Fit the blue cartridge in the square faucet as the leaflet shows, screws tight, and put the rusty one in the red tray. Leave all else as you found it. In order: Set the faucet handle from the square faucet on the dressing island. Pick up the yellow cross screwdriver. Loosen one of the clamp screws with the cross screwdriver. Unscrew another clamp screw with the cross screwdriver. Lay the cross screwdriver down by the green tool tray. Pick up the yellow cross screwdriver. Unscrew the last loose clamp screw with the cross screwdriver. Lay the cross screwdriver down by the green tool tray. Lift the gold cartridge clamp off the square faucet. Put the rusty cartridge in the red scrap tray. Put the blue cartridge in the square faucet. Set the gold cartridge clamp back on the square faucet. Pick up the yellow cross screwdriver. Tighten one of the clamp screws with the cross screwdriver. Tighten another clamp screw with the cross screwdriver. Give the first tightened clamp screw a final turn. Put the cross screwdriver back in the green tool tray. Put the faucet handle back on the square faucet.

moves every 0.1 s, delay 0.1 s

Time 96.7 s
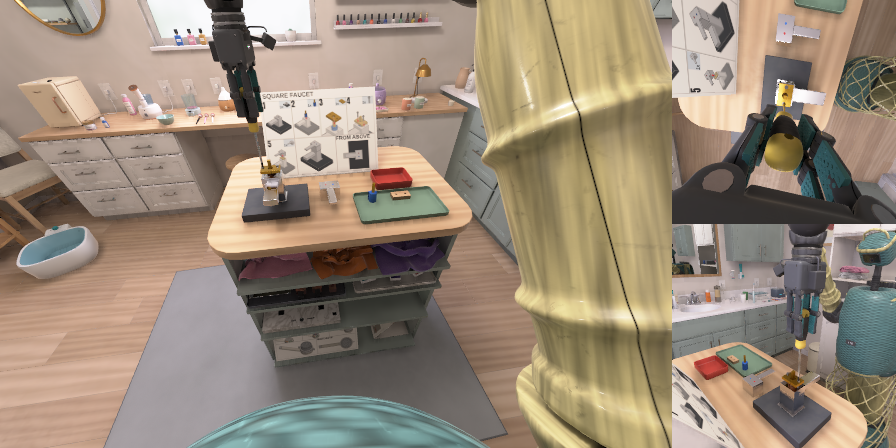C541 R445541411500600500503500400031e524486329

R497504503500465500500
R497504504499452501500
R497504503499446501500
R497504503499444501500
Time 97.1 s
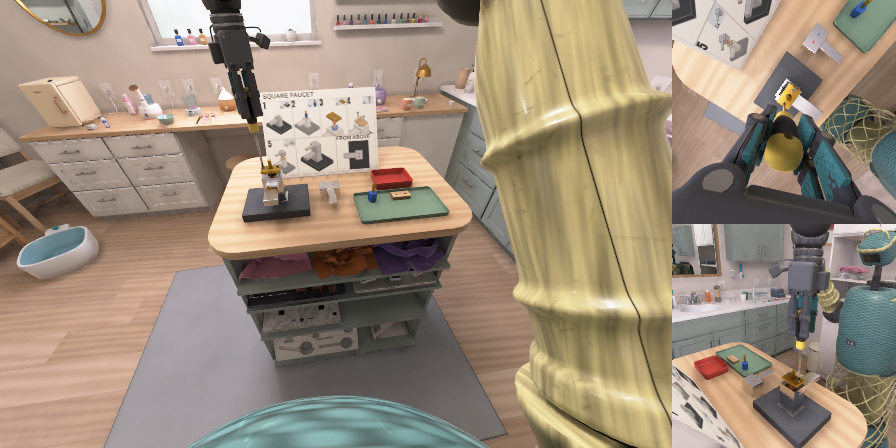C541 R444541412501600500562500422031e527491334

R497504502500443501500
R497504502499444501500
R497504502499443501500
R497504502499443501500
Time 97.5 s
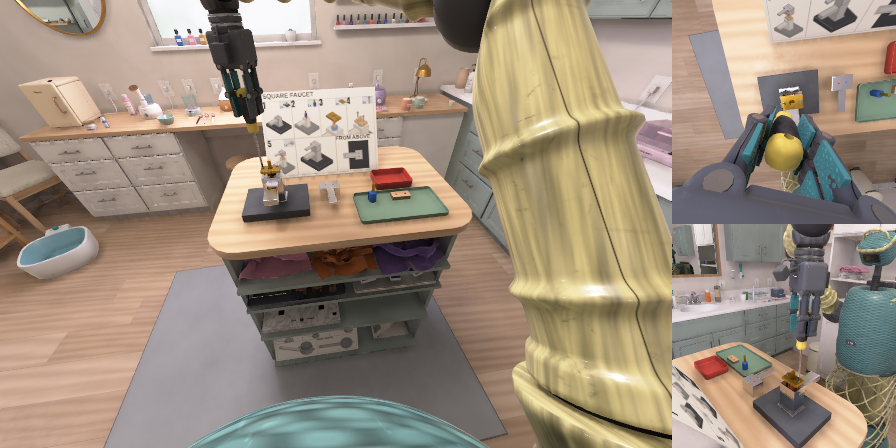C541 R444541411501600501600499494031e531497340

R497504502499444501500
R497504501498444501500
R498504501498443501500e536511511
R498504501498443501500e536511510
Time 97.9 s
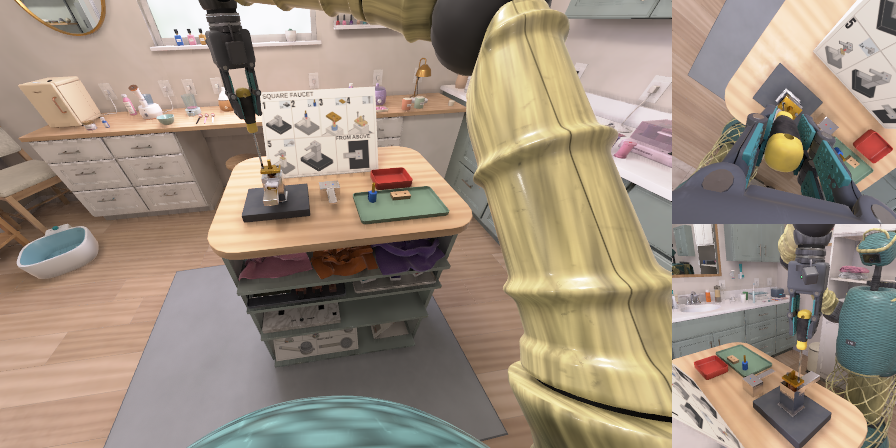C541 R443541411501600501571498570031e534503345

R499504501498445501500
R499504501498444501500
R499504501498446501500
R499504501498446501500
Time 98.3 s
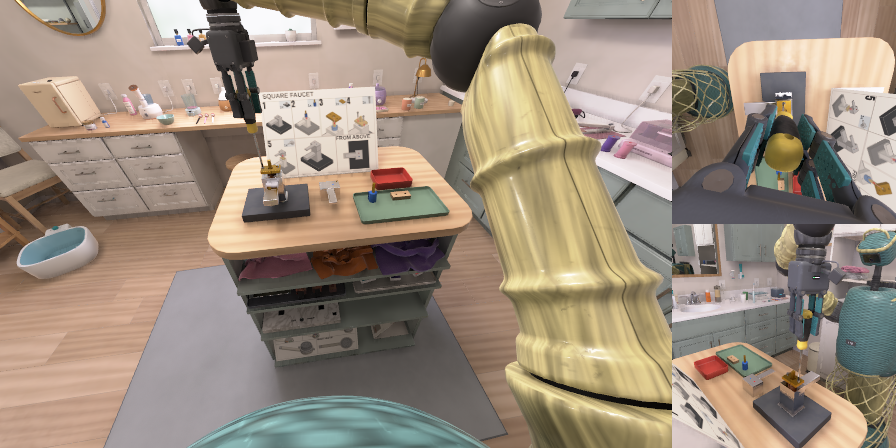C541 R443541410500600501499499600031e536509350

R499504501498446500500
R500504501499447500500
R500504501499446500500
R500504502498446500500
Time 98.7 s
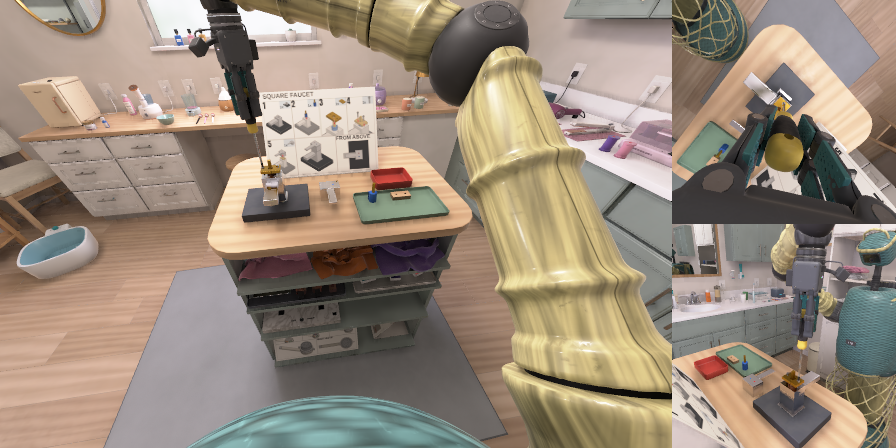C541 R444541410500600502428499569031e538514353

R500504503498446500500
R500504503499446500500
R500504503499451500500
R500504503499471500500
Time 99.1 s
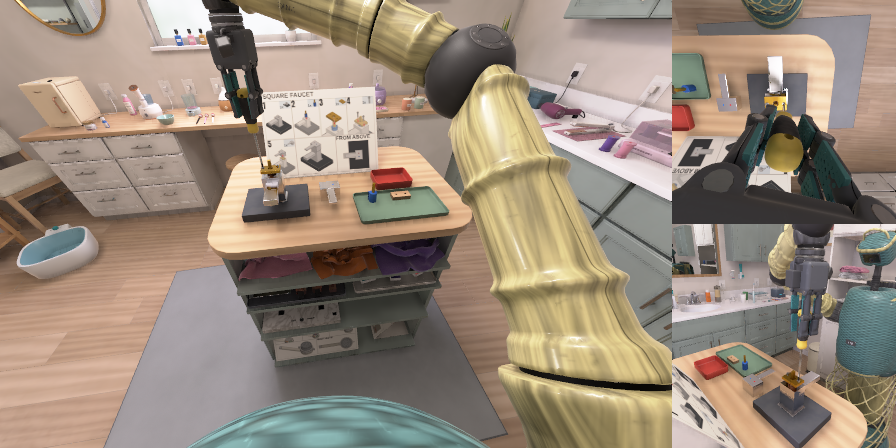C541 R444541410500600501400500500031e538519356

R499504503499489500500
hold
hold
R498500502e526494498
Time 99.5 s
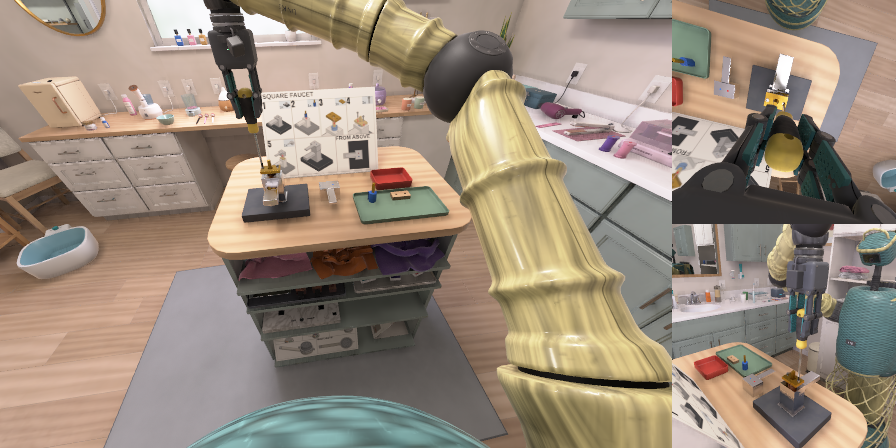C541 R444541410500600501400500490031e538520356

R498496502499504499500e525490495
R498496502500522500500e526487494
R497498502500541500500e528486493
R498500502500551500500
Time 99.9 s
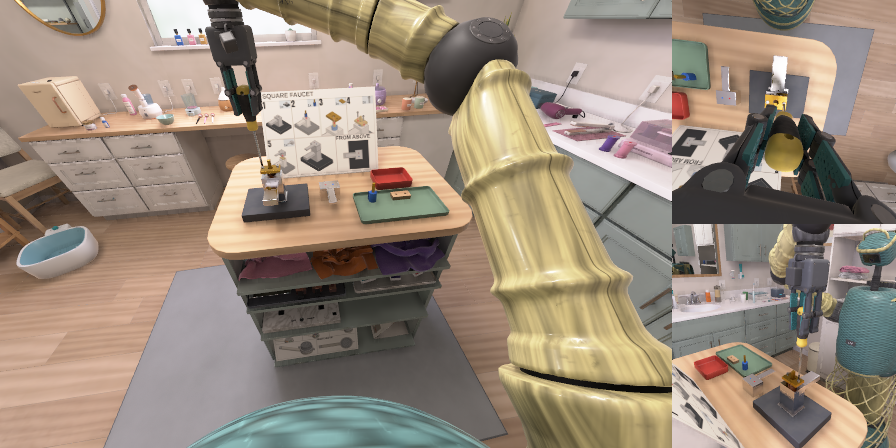C541 R444539410500600500403500523031e538515354

R498501502500552500500
R497501502500553500500
R497501502499553500500
R497501503500553500500
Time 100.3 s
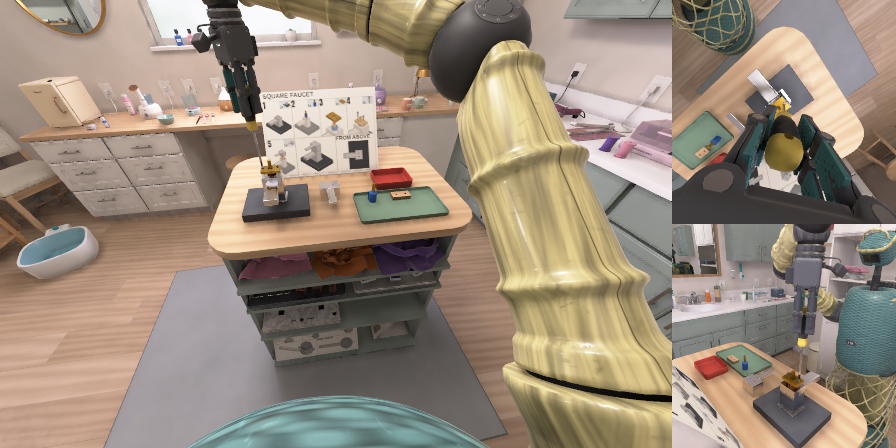C541 R444539410500600500439500580031e537511351

R497502503500553499500
R497502503500554499500
R497501504500554500500
R498501504500555500500
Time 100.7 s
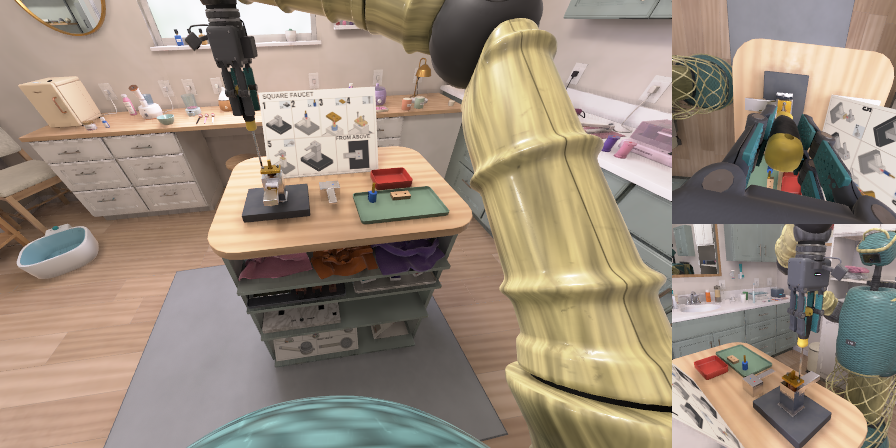C541 R443539411500600500525500597031e535505347

R499501504500556500500
R499501503500555500500
R499501503500556500500
R499501504500556499500e519479485
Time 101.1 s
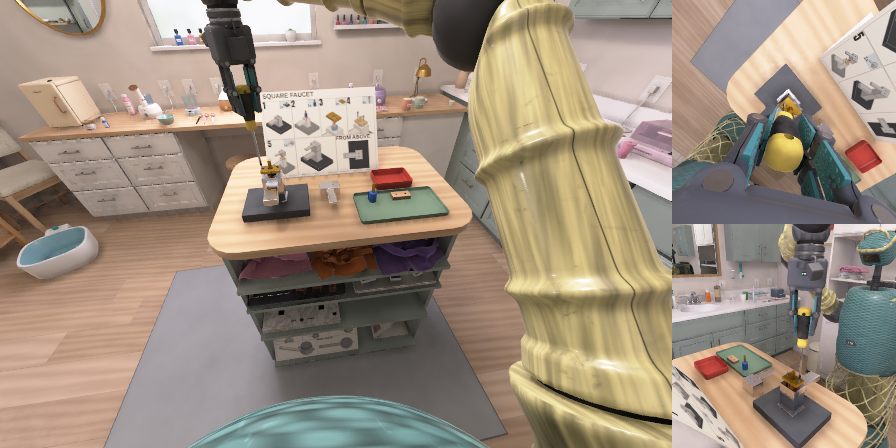C541 R443539411500600500589500546031e533499342

R500501504499556499500e518478484
R500501503500555500500e519479484
R500501503500555499500
R501501502500556499500
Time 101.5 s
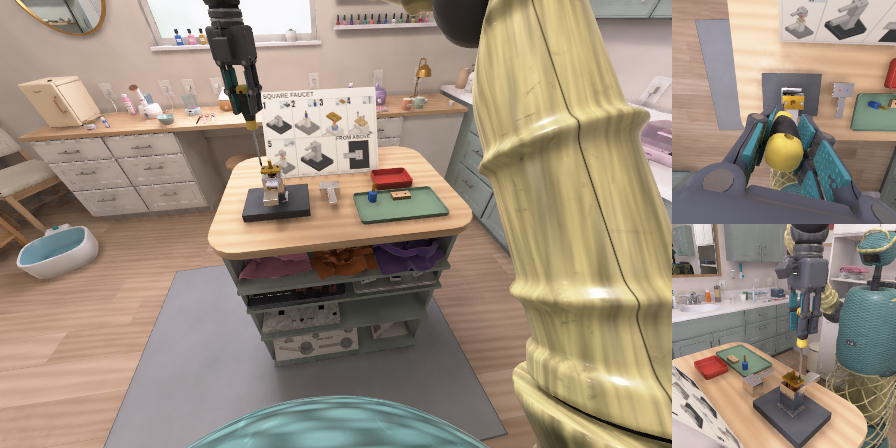C541 R444539412500600500597500475031e530494338

R500501502500555499500
R500501502500555500500
R500501502500555500500
R500501502500549499500e519483487
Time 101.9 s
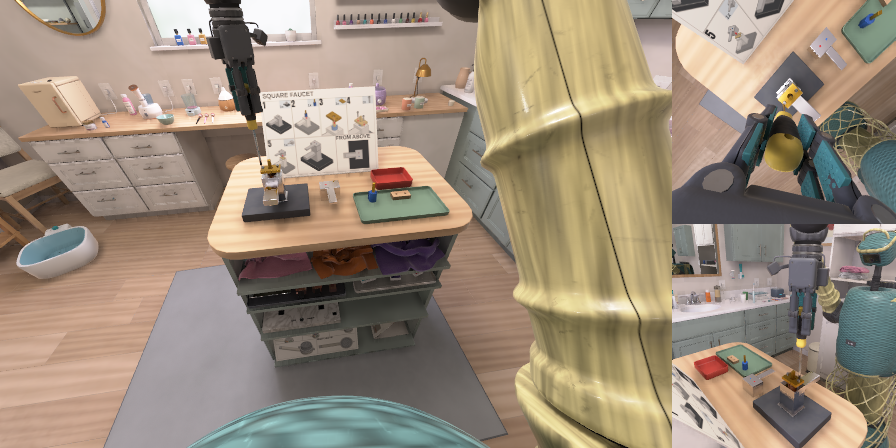C541 R444539412499600500537500407031e524487330

R500501502500539499500e523488493
R499504502500525499500
R499509502
R499509502500494500500
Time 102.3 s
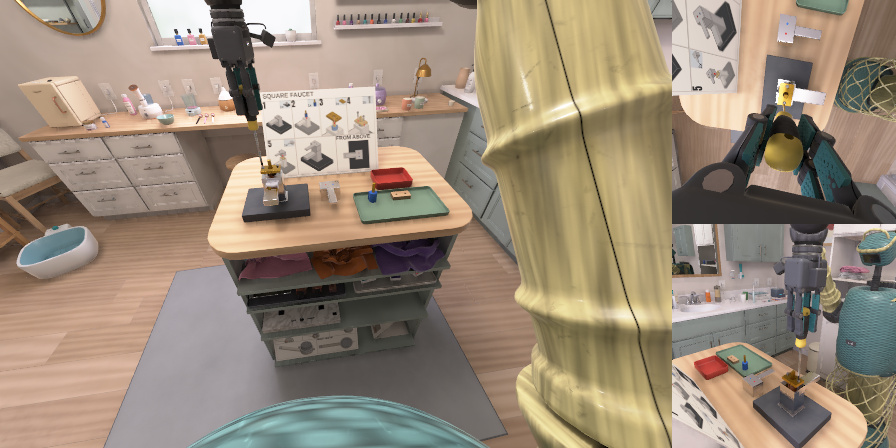C541 R445540411500600500499500400031e523486329

R498506502500480500500
R498504503500465500500
R497504504499453500500
R497504504499446501500
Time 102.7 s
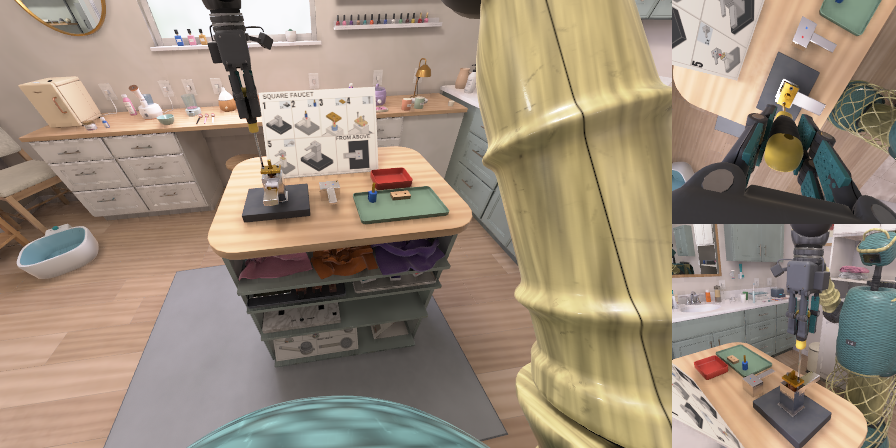C541 R444540412501600501545500411031e527489333

R497504503499443501500
R497504503499443501500
R497504503499443501500
R497504502499443501500
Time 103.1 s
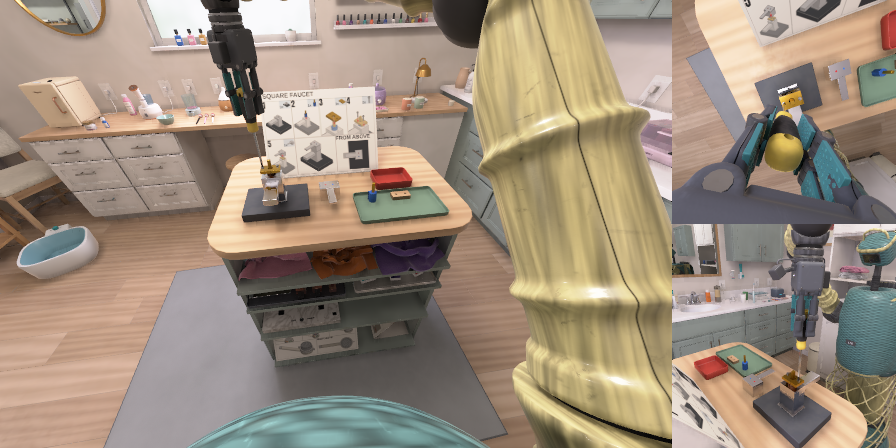C541 R444540412501600500596499473031e530496339

R497504501499443501500
R497504501499444501500
R497504501498444501500
R498504501498444501500e536510511
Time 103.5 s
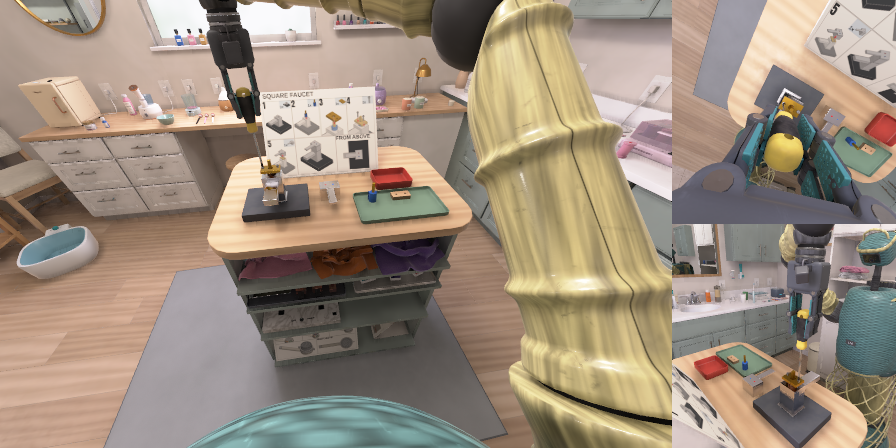C541 R443541411501600501585498553031e533502345

R498504501498443501500e536511510
R499504501498444501500
R499504501498445501500
R499504501498446501500
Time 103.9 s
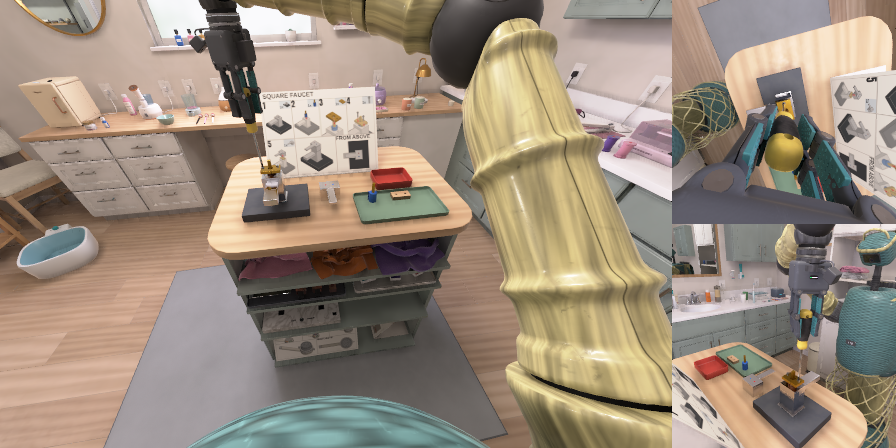C541 R443541411501600501518499598031e536508349

R499504501499447501500
R499504501499446500500
R500504502498446500500
R500504502498446500500
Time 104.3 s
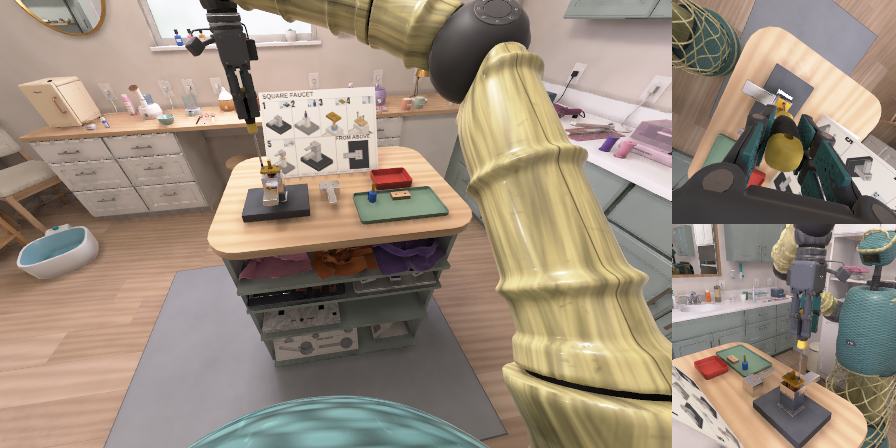C541 R444541410500600501443499582031e537513352

R500504502499446500500
R500504502499446500500
R500504503499445500500
R500504503499451500500
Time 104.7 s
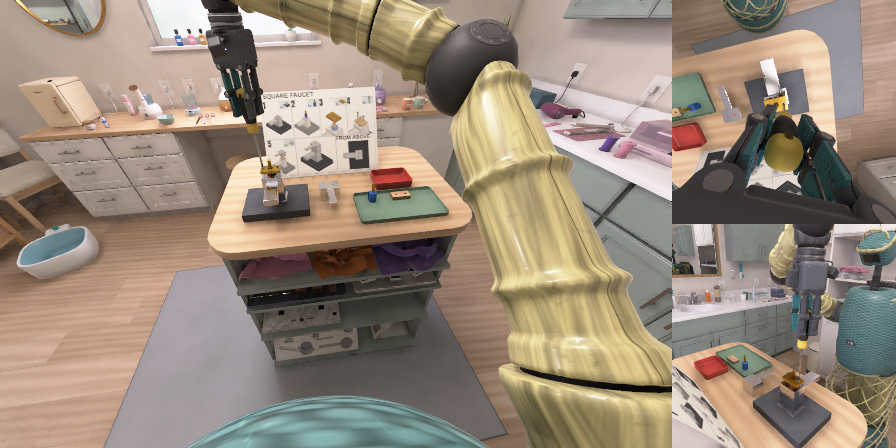C541 R444541410500600501401500517031e538518355

R500504503499471500500
R499504503499490500500
hold
hold
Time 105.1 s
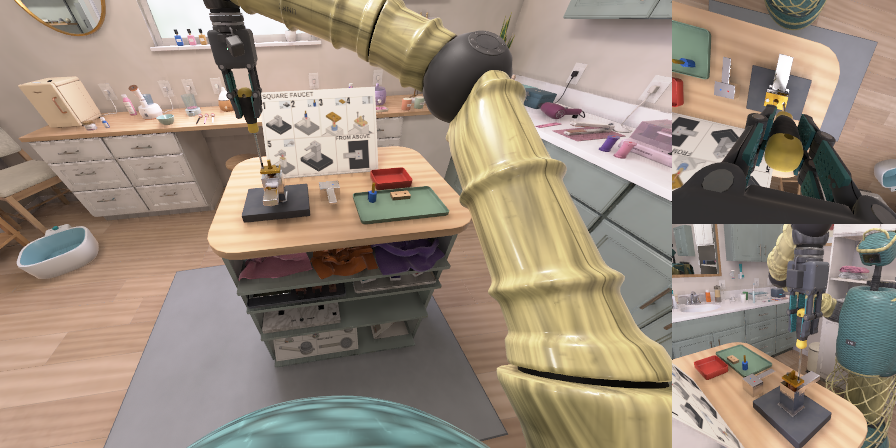C541 R444541410500600501400500491031e538520356

R499500502e527495498
R499496502499503500500e526489495
R498495502499521500500
R497498501500541499500
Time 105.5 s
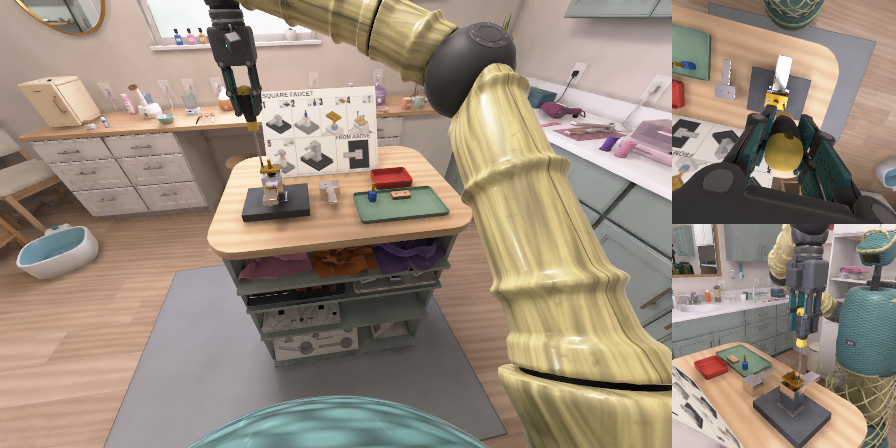C541 R444539410500600500400500504031e537517354

R497501502500551499500
R497502502500552500500
R497501502500553500500
R497501503500553500500
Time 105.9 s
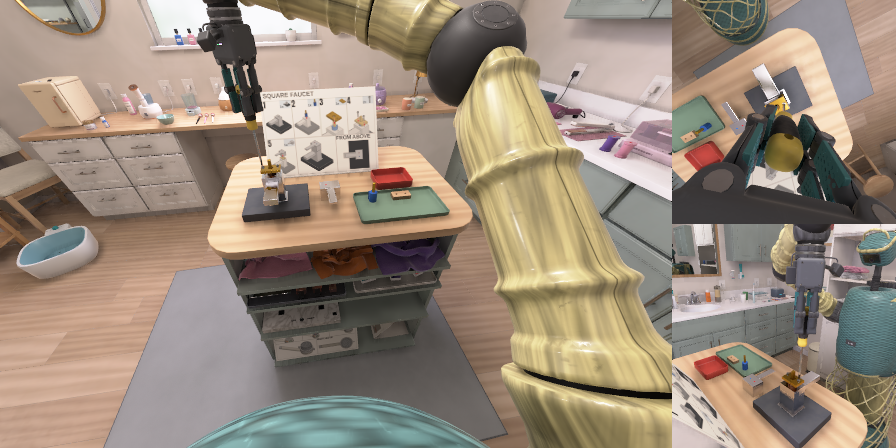C541 R444539410500600500432500573031e537512352

R497501503500553500500
R497501503500553500500
R498501503500553499500
R498501504500554499500
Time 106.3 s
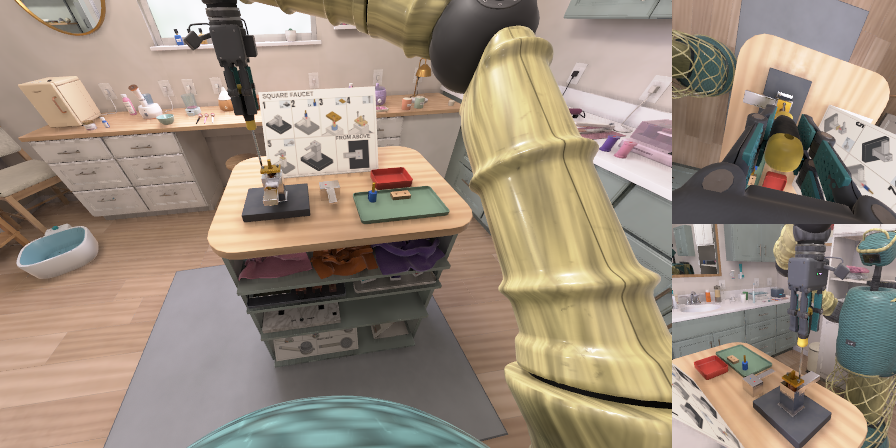C541 R443539410500600500504500600031e535506348

R498502504500556500500
R499501504500556500500
R499501504500556500500
R499501503500555500500e521478486
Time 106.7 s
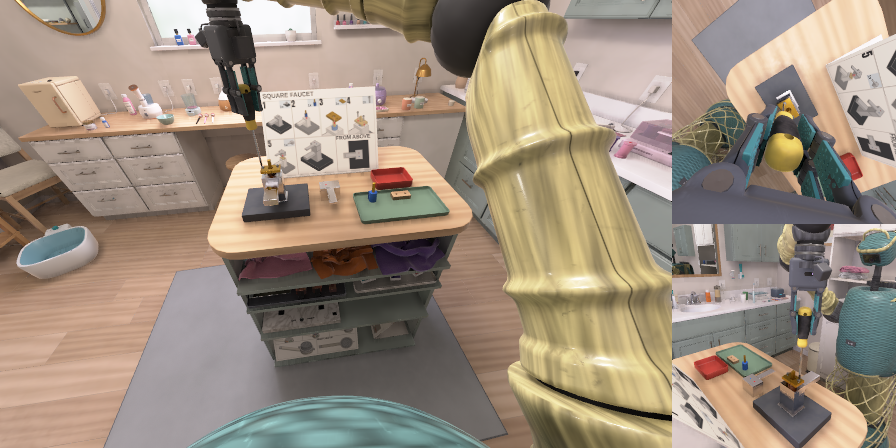C541 R443539411500600500577500564031e533501344

R499501503500555499500
R499500503500555499500
R499501504500556500500
R500502503500555500500
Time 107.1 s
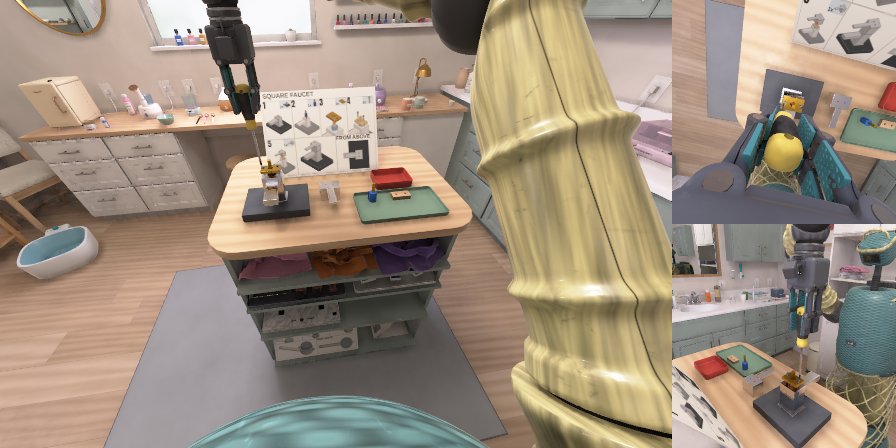C541 R444539412500600500599500485031e530495338

R501501502500555499500
R501500502500556499500
R500500502500556499500
R500502502500556499500e513477480
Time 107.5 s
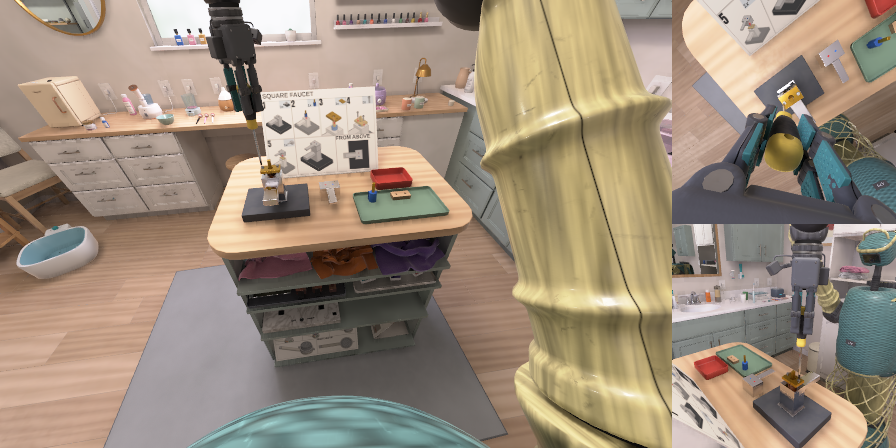C541 R444538412500600500564500423031e527490334

R500501502500549499500e519483487
R500500502500538500500e525489494
R500505502500525500500
R500509502
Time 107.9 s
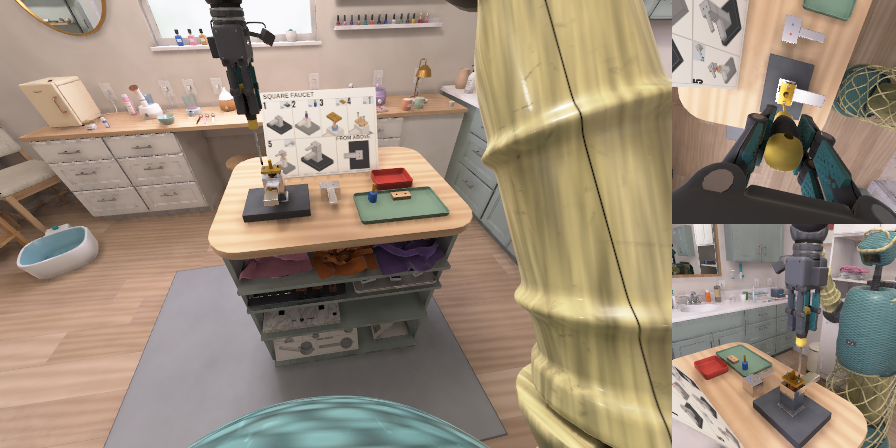C541 R445539412500600500501500400031e524486329

R498509502500494500500
R497505503500480500500
R497504503500465500500
R497504504500452500500
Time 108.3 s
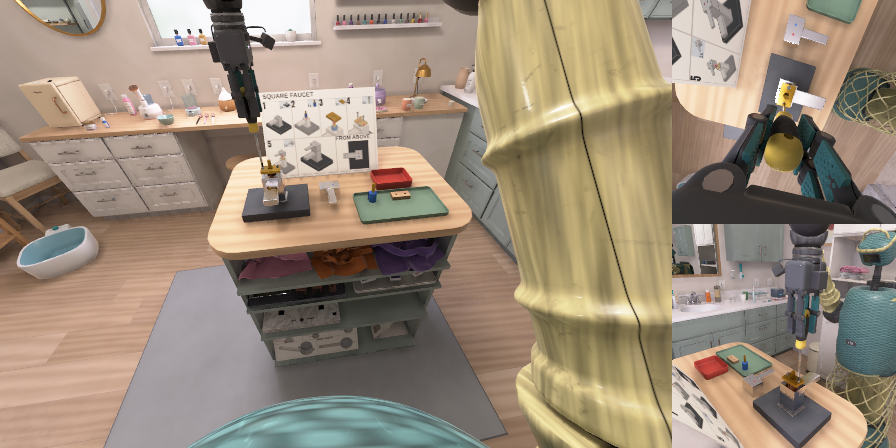C541 R445540411501600501527500404031e525488331

R497504503499446501500
R497504503499444501500
R497504503499443501500
R497504502499443501500
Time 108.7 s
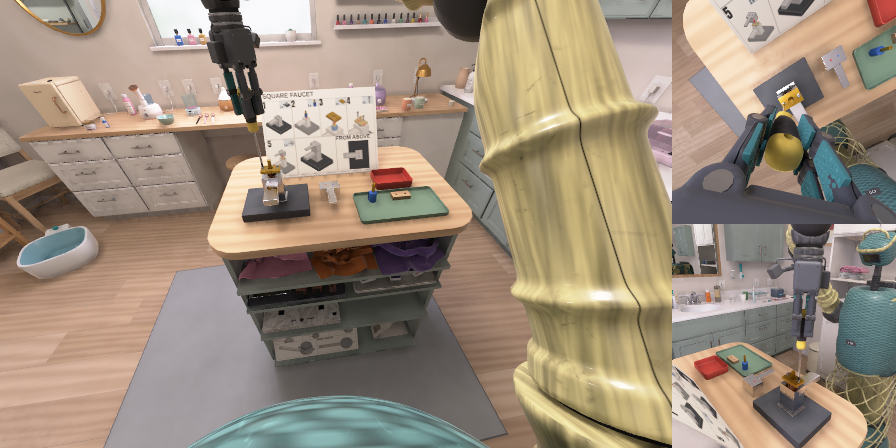C541 R444540412501600501588500453031e530494338

R497504502499443501500
R497504502499443501500
R497504501499443501500
R497504501498444501500
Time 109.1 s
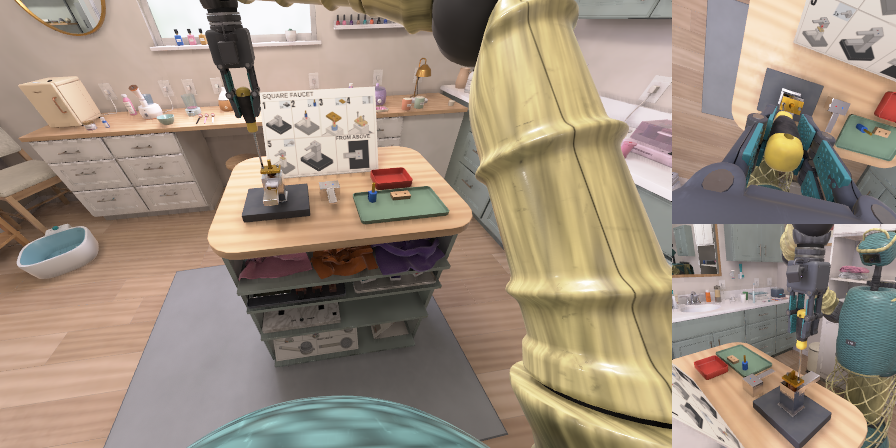C541 R443540411501600501594499535031e533501344

R498504501498443501500
R498504501498443501500
R499504501498444501500
R499504501498446501500
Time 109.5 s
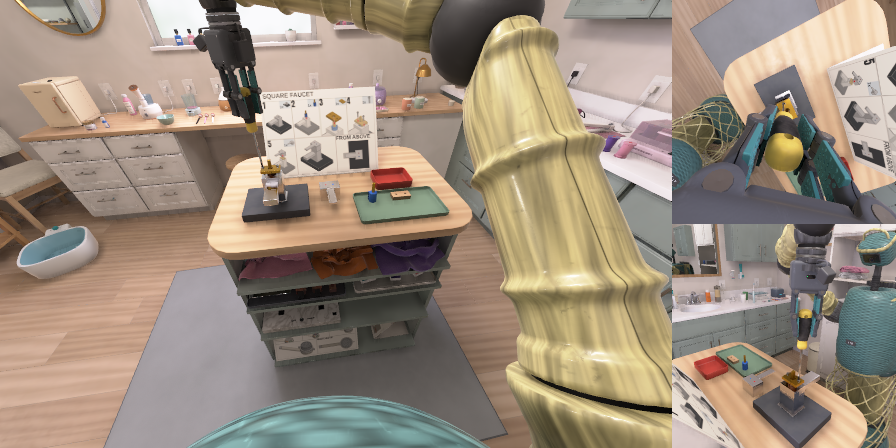C541 R443540411501600501547499588031e535506347

R499504501499446501500
R499504501499447500500
R499504501499446500500
R500504502499446500500
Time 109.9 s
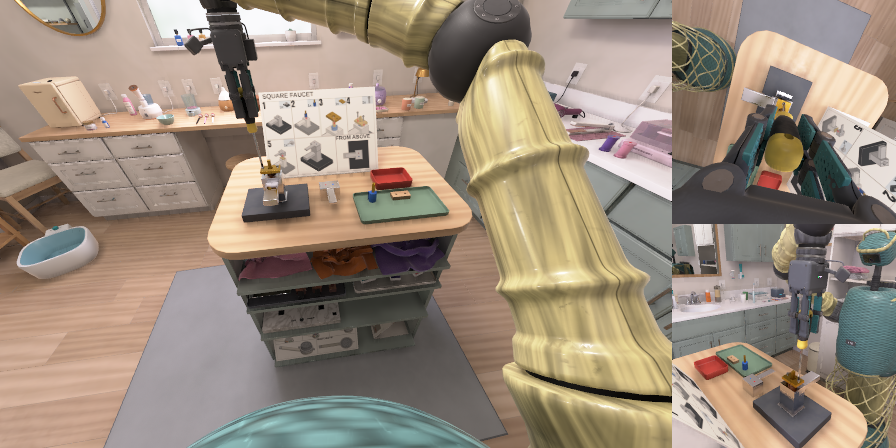C541 R443541410500600501470499595031e537511351

R500504502499446500500
R501504502499446500500
R500504503499446500500
R500504503499446500500
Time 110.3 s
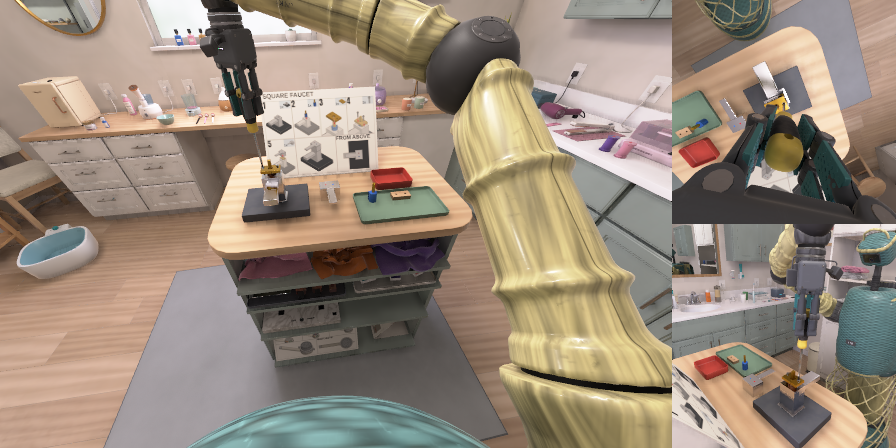C541 R444541410500600501407500536031e538518355

R500504503499451500500
R500504503499470500500
hold
hold
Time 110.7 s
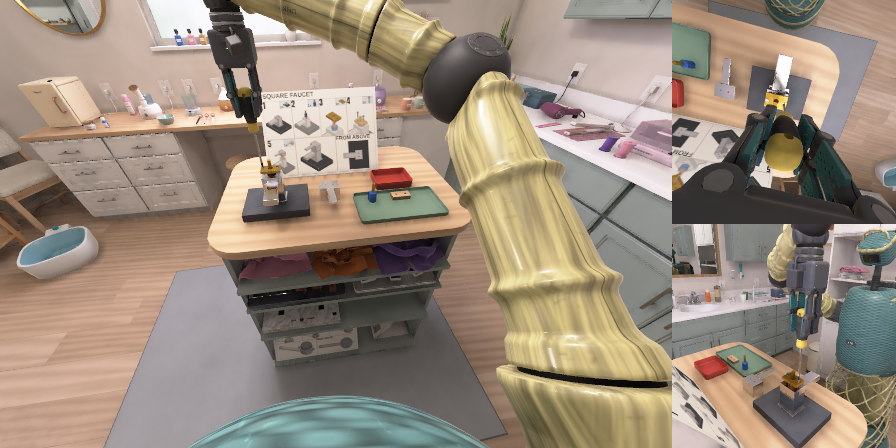C541 R445541410499600500400500491031e538521357

hold
R498500502e526493497
R498496502499503499500e525487494
R498495502500521499500
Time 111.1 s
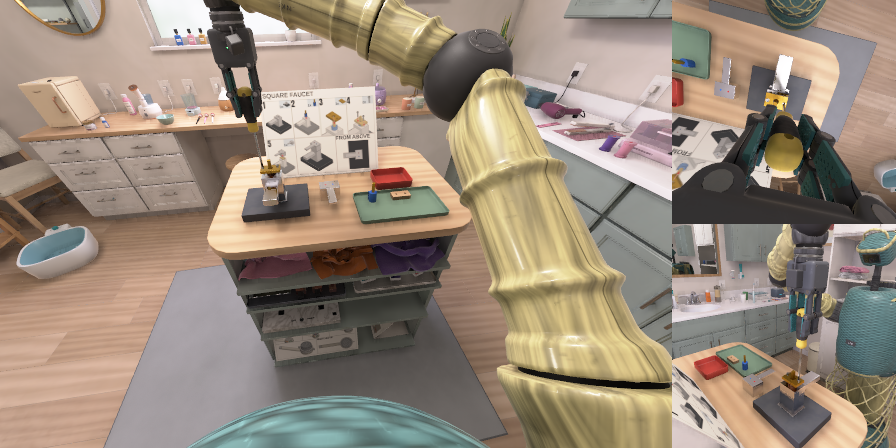C541 R444540410500600500400500493031e538518355

R497498501500541500500
R497501502500551500500
R497502503500553500500
R497501503500553500500
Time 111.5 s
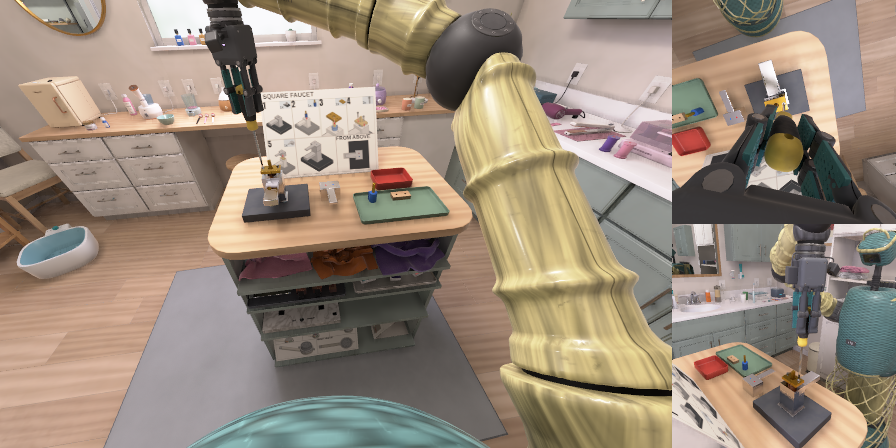C541 R444539410500600500413500550031e537515353

R497501502500553500500
R497501502500553500500
R497501503500553500500
R498501504500554499500
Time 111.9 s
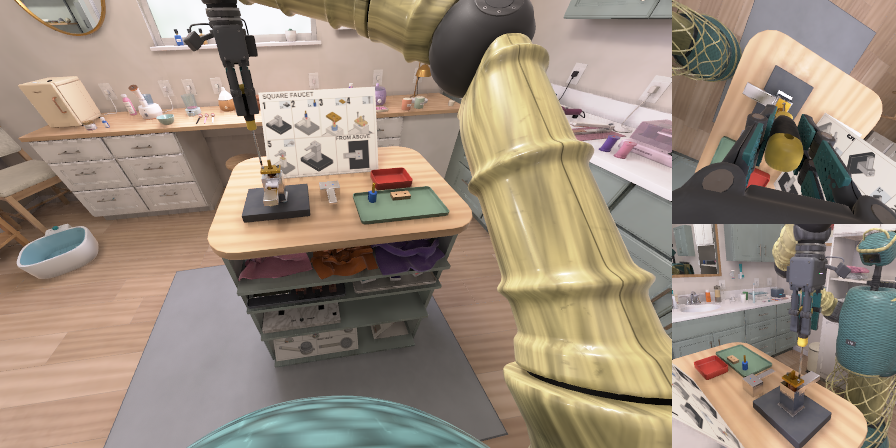C541 R443539410500600500485500599031e536508349

R498501504500554499500
R498501504500555500500
R499501504500556500500
R499501504500556500500e522480487
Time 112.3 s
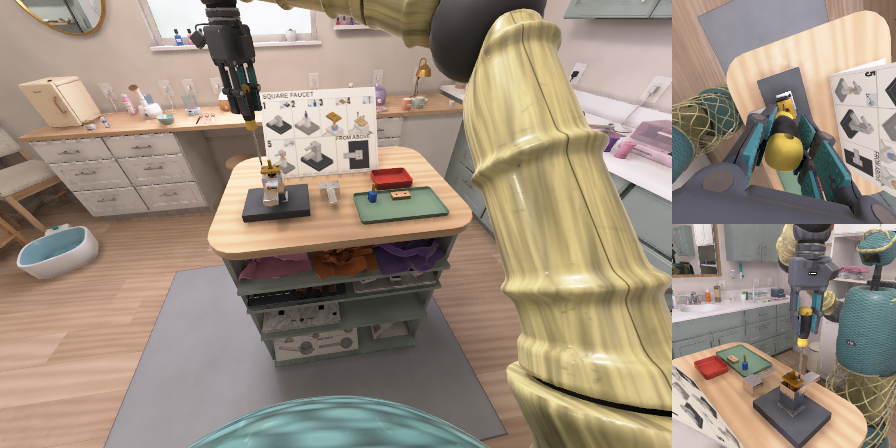C541 R443539411500600500553500585031e534504346

R499501504500556500500e521479485
R499501503500555500500
R500501503500556499500
R500501503500556499500
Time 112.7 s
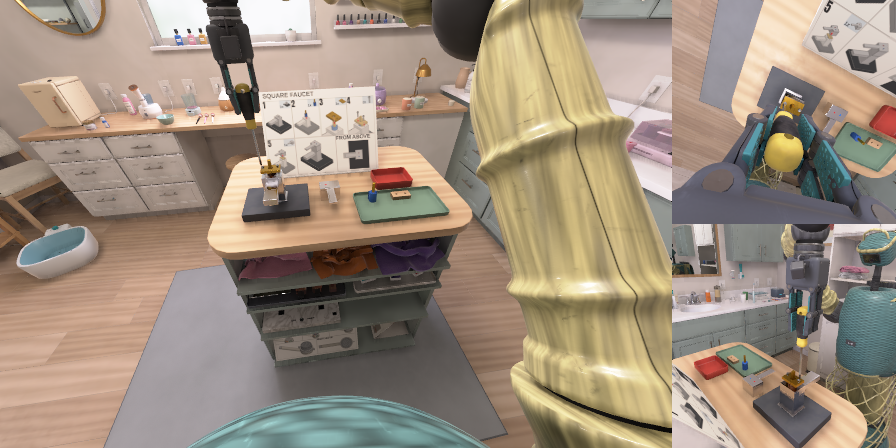C541 R444539412500600500600500507031e531496340

R500501503500556500500
R500501502500555500500
R500501502500555499500
R500501502500556499500
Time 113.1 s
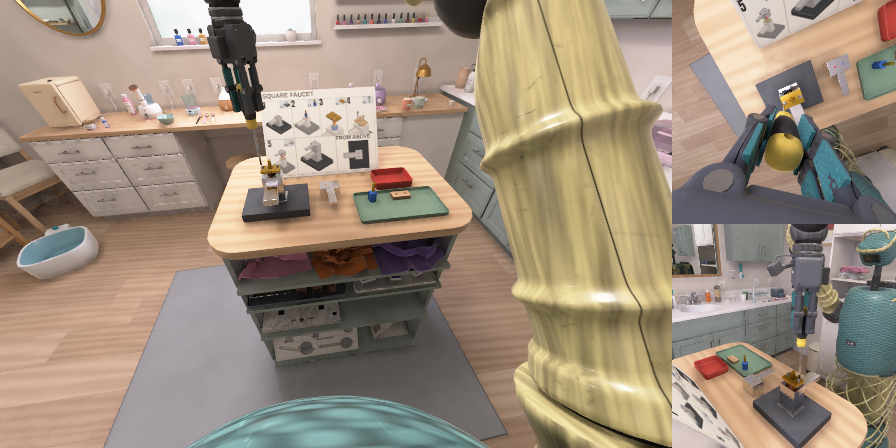C541 R444538412500600500572500431031e527491334

R500501502500556499500e514477480
R500501501500549500500e519483487
R500501501500539500500e525488493
R500504503500525500500
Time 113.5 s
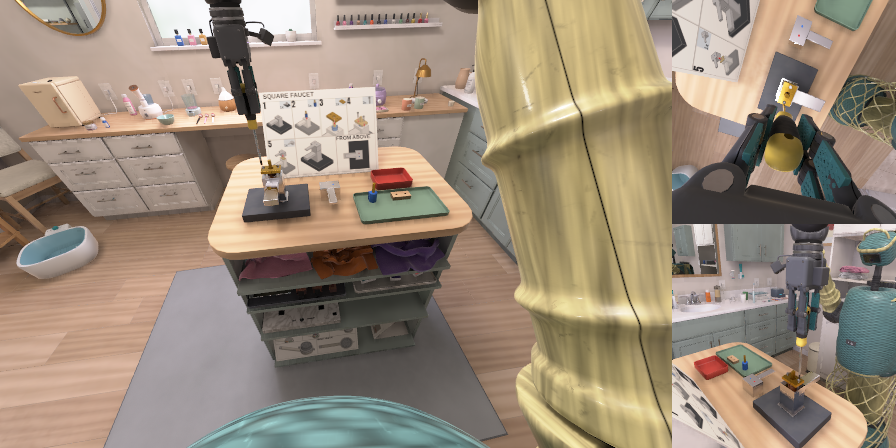C541 R445538412500600500514500401031e524487330

R500509503
R498509502499494499500
R498506502500480499500
R497504503500466500500
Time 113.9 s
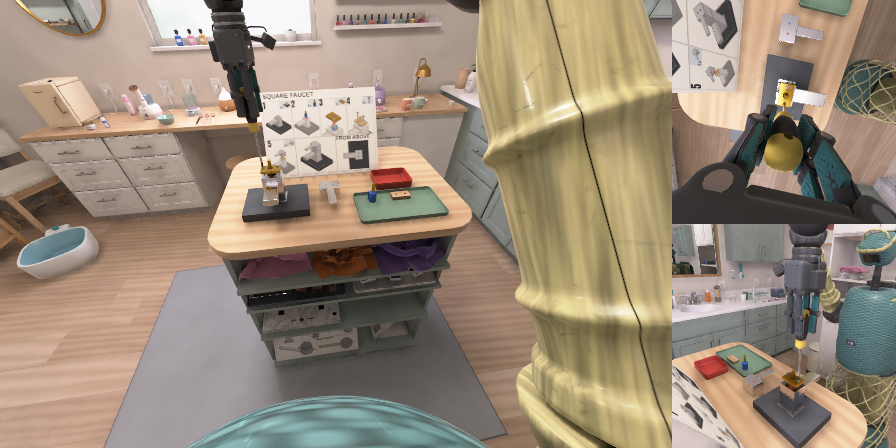C541 R445540411500600500513500401031e525487330

R498504503499453501500
R497504504499446501500
R497504504499444501500
R497504503499443501500
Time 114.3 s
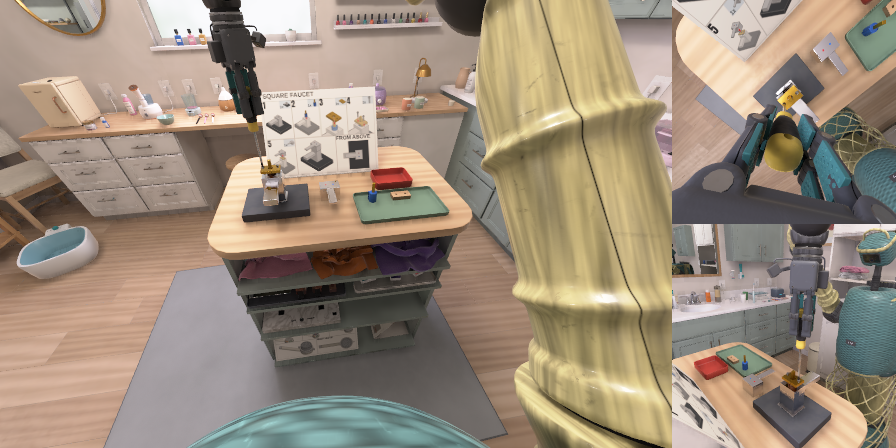C541 R444540412501600500570500429031e528491335

R497504502499443501500
R496504502499443501500
R497504502499443501500
R497504501499444501500
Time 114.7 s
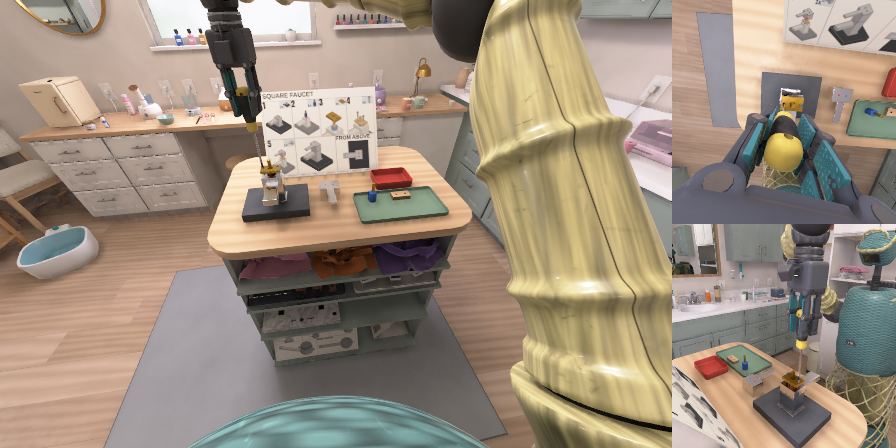C541 R443540412501600501599499515031e532500343

R498504501499444501500
R498504501499443501500
R498504501499443501500
R498504501499444501500
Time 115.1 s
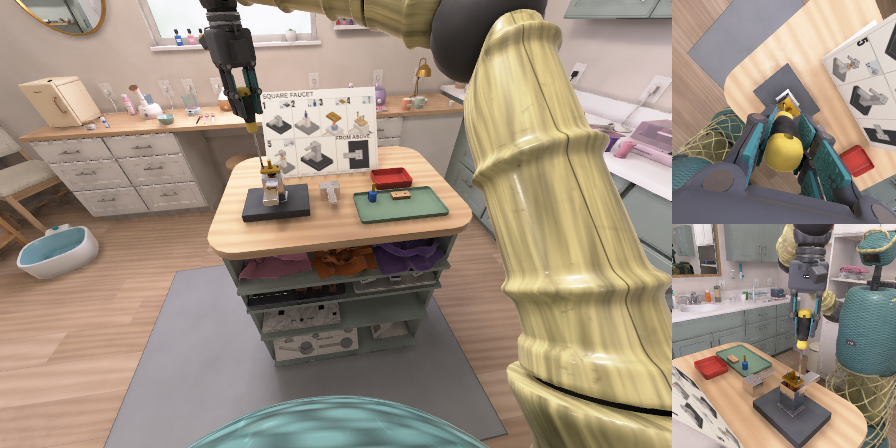C541 R443540411501600501556499583031e535506347

R499504501499445501500
R499504501499446501500
R499504502499446501500
R499504502499446500500
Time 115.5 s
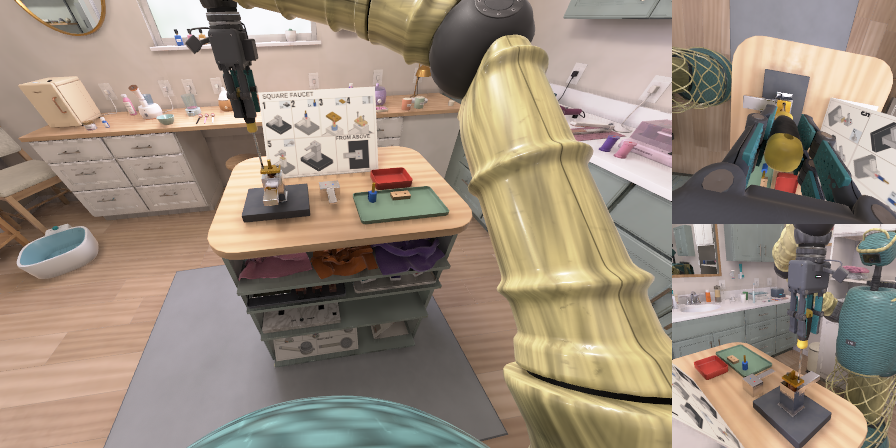C541 R443540410500600501479499598031e537511351

R499504502499446500500
R500504502499447500500
R500504502499447501500
R500504503499446500500
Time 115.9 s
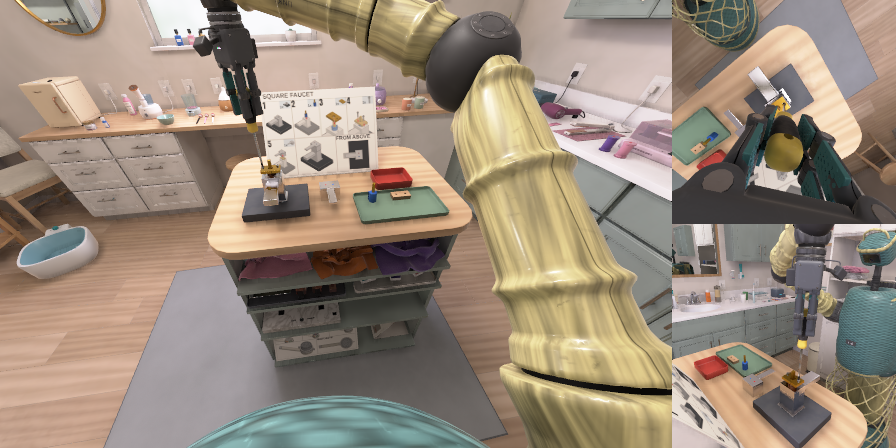C541 R444540410500600501416500554031e538517355

R500504503499446500500
R500504503499452500500
R500504503499471500500
R499504503499489500500
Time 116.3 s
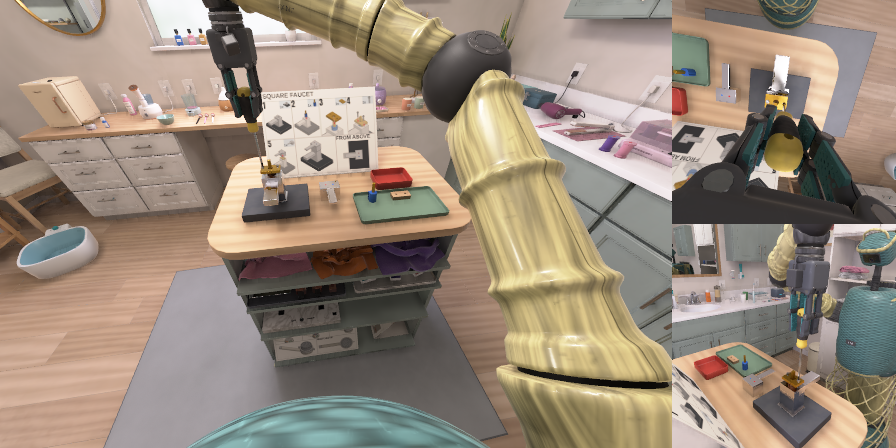C541 R444540410500600501400500493031e538521357

hold
hold
R498500502e528493497
R499496502499503500500e527488495
